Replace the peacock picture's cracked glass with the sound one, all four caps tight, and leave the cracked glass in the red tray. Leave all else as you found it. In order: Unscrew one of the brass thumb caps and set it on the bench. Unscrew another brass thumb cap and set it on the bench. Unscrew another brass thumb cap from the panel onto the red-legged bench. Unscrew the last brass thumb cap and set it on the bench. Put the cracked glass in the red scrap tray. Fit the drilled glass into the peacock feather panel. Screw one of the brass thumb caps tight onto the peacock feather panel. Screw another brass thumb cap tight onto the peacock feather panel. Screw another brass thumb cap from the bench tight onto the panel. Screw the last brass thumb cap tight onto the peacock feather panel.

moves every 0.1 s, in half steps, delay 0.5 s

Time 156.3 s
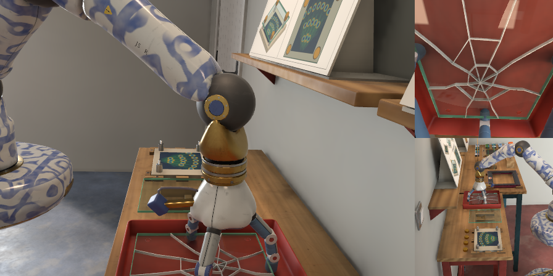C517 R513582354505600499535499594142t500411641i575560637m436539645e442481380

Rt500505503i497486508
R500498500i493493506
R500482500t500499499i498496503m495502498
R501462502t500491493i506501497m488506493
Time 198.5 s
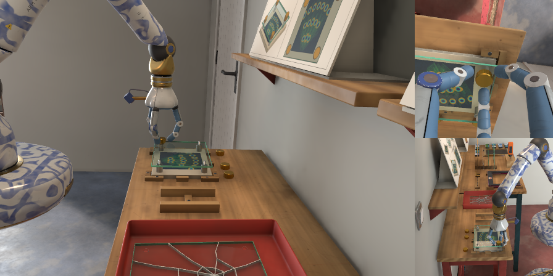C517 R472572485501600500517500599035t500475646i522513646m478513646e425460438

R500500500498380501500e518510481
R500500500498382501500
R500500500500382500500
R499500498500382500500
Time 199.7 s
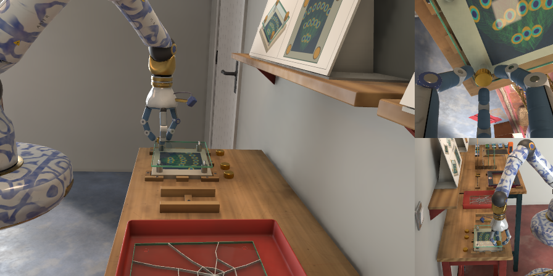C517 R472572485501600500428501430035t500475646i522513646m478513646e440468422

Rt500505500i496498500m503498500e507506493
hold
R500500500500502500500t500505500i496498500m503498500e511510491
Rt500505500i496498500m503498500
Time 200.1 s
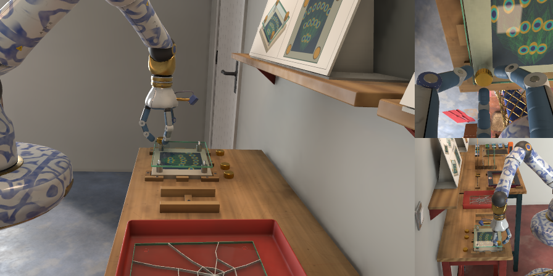C517 R472572485501600500453500412035t500475646i522513646m478513646e444471418

R500502500500506500500t500505500i496498500m503498500
R500500500500526500500t500499500i496498500m503498501
R499500498500554500500i501500500m503498501
R499500498500584500500i500500499m504498500
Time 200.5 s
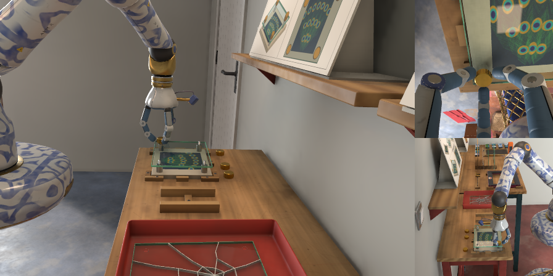C517 R472572485501600500453501412027t500479646i519511646m480511646e444472417

R498500501500606500500t500505498i495498498m503498498
R500500500500616500500t500509497i491495496m507496496e467474534
R500500500500620500500t500512496i487493494m510494494
R500498500500618500500
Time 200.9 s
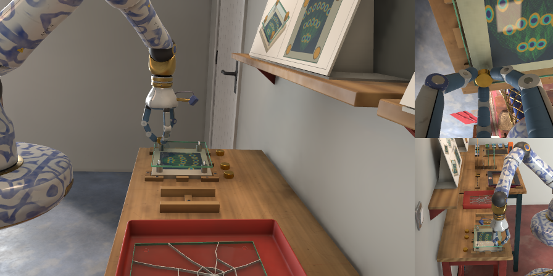C517 R472572485501600500441501419023t500481647i517509647m483510647e445472417

R500498500500618500500t500510496i489494495
R500498500500618500500
R499498498500620500500
R499498498500620500500
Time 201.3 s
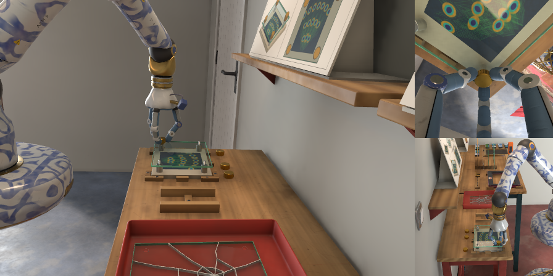C517 R472572485501600500401501484020t500481647i515509646m485509646e440467423

R500500500500618500500
R500498500500618500500
R500498500500618500500
R499500498500620500500
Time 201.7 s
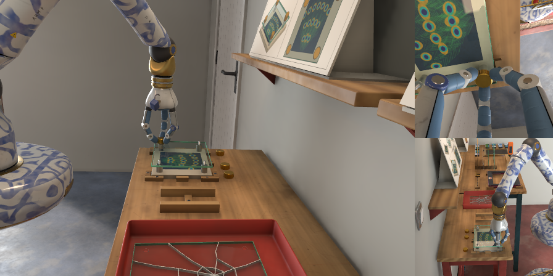C517 R472572485501600500424500565019t500482647i515509646m485510646e434464428

R499498498500620500500
R499498498500618500500
R500498500500618500500
R500498500500620500500
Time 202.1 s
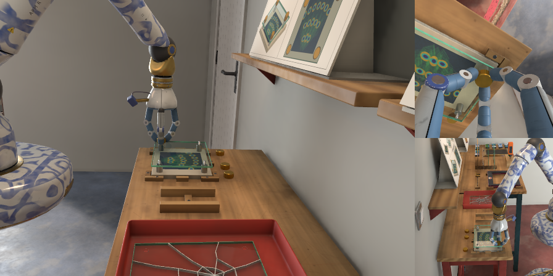C517 R472572485501600500501500600019t500482647i515509646m485510646e429462434

R500498500500620500500
R499498498500620500500i488493494m509492495
R499498498500618500500
R499498498500618500500
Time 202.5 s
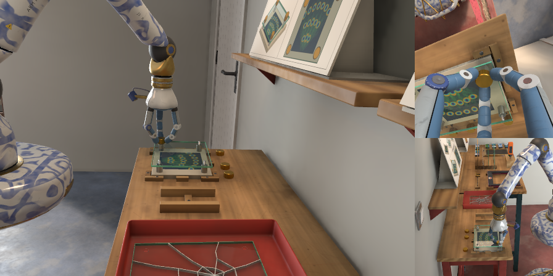C517 R472572485501600500577499564019t500483646i515509647m485510646e425461438

R499498498500620500500
R499498498500620500500
R499498498500618500500
R499498498498620501500
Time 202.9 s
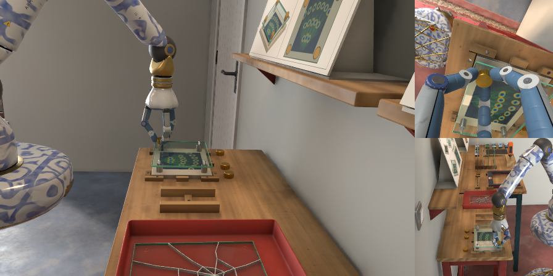C517 R472572485501600500598499481019t500483647i515509647m485510646e422460443

R499498498498620501500
R500498500499620498500t500507497i490498495m504495497
R500500500499618498500i489499495m504493497
R497500499500618500500i489500496m503491497
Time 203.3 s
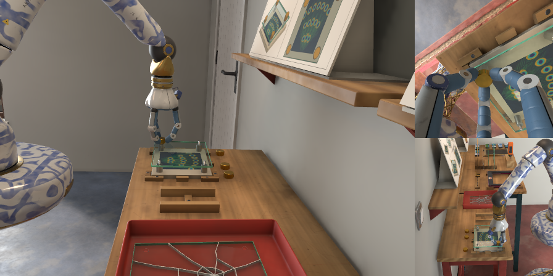C517 R472572485501600501558500419019t500482647i515509647m485509646e418460447

R497500499500612500500i489501496m503490497
R499498498500572500500e482508524
R498498501500526500500t500508496i487501495m506490496
Rt500509496i486500495m507490495
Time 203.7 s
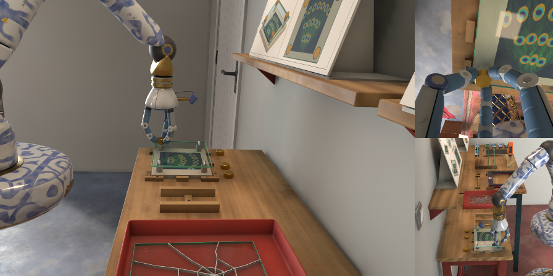C517 R472572485501600500464501407020t500482647i516507646m487513646e415461452

Rt500510496i486499494m508489495
R500500500498500501500t500507497i490498496m506493496
Rt500502499i497500499m502497499
Rt500499500i501500500m499500500e494500506
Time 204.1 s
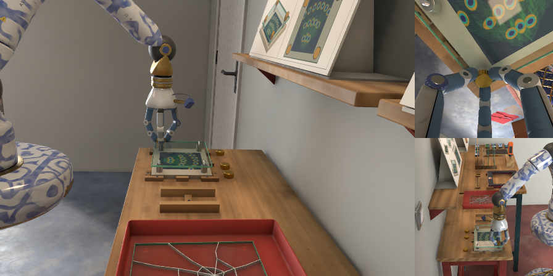C517 R472572485501600501417501445020t500482647i516507646m485511646e411462457

Rt500498500i501501500m499500500
R498496501t500498500i502501500m498501500e491502508
R500484500t500498500i502502500m498501500e483498507
R504470499500494500500t500495500i504503500m495502500e482496502
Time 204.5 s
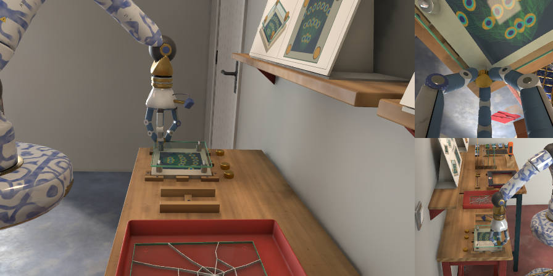C517 R472572485501600500415500447020t500482647i515508646m485511646e411462458

R518464502501462497500t500491500i507506500m492503500e498494494
R534470504501426497500e516496487
R545482506498400497500i505504500
R550494507498390497500
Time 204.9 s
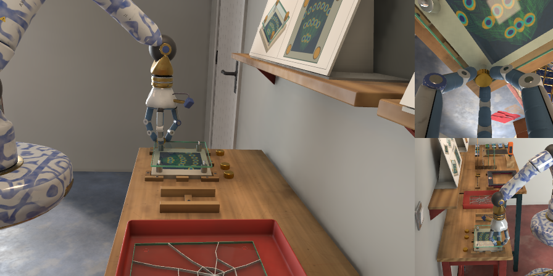C517 R471572485500600500415500447024t500479647i518508646m483512647e410463459

R553498508498386497500m499500500
R553500508498384497500m499500500
R552500506497384495500
R552500506497384495500
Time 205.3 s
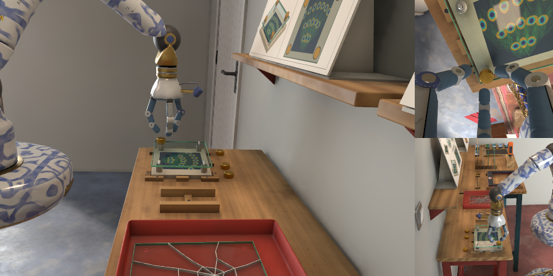C517 R476565485502600500440501420040t500471647i524514646m476515647e409462458

R552500506497384495500
R552500509495386496500
R552498509494384494500
R553498508494384494500
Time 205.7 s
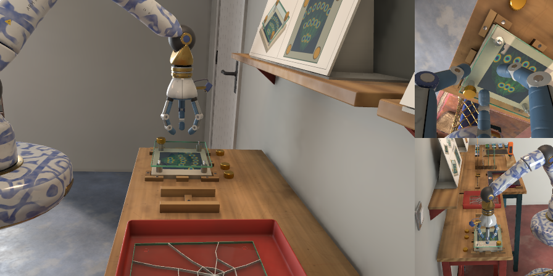C517 R486565487504600500509499400043t500470647i526515646m475515647e418465456

R552500506491384494500
R550502507491384494500
R548510507489386495500
R542522506491386497500
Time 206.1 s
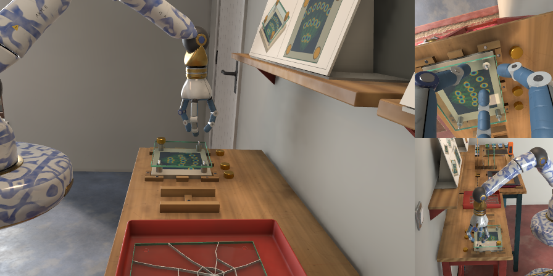C517 R499565488507600500586494450043t500470647i526515646m475515647e428468453

R527538504489384498500
R513544501489392498500
R503530501493432497500
hold
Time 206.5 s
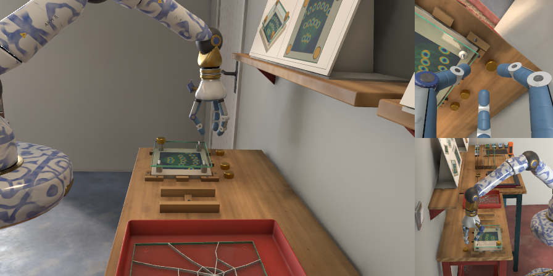C517 R510565490510599501594490532043t500470647i526515646m474515647e437474450

R497500499500496500500
hold
hold
R500518500t500503500i498499500m503498500
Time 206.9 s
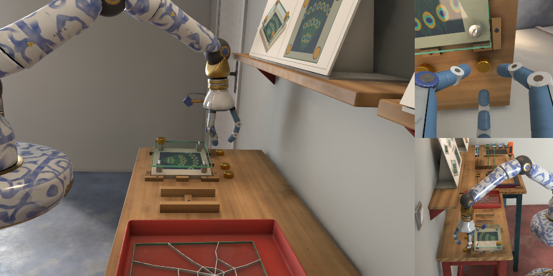C517 R515573491511599501544494590043t500470647i526515646m474515647e445481447

R502536499t500503499i497499499m503498499
R502538499t500507498i493496498m507495497
R501526497t500501500i500500501m501499500
R499514498t500503499i497498499m504498499
Rt500498501i502501501m498502501
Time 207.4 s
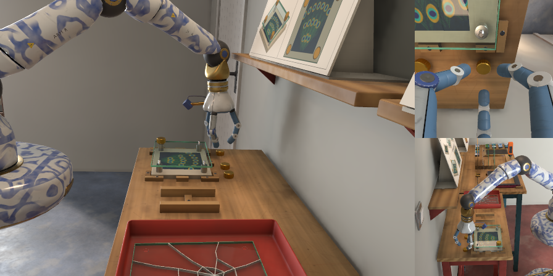C517 R515573491511599501539494592043t500470647i526515646m474515647e445481447

Rm498501501
hold
Rt500502501i499499501m501499501
Rt500505500i497498500m504498500
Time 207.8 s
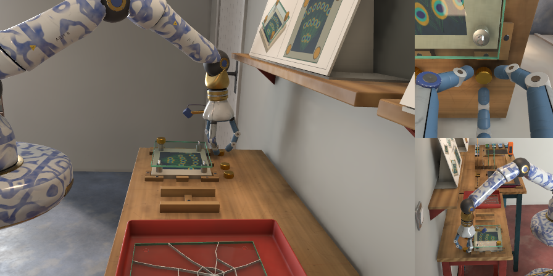C517 R515580490511599501539494592033t500475646i521512645m479512645e447484448

R500500500t500505500i496498500
Rt500506500i495497500m505498500
Rt500505500m504498500
Rt500505500i496498500m504498500
R500500500t500506500i495497500m504497500
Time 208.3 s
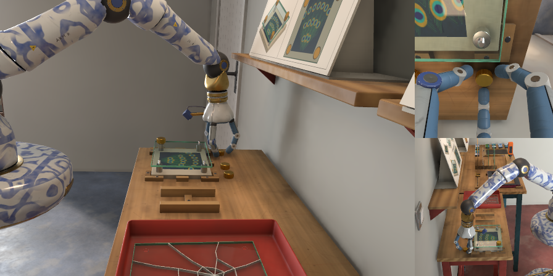C517 R515581490511599501539494592035t500475647i522513647m478513647e447484448

Rt500500499m500499500
R500498500t500504498i495497498m505497498
R500486500t500510495i488493493m513492493
R500470500500494500500t500513494i486492491m516491491
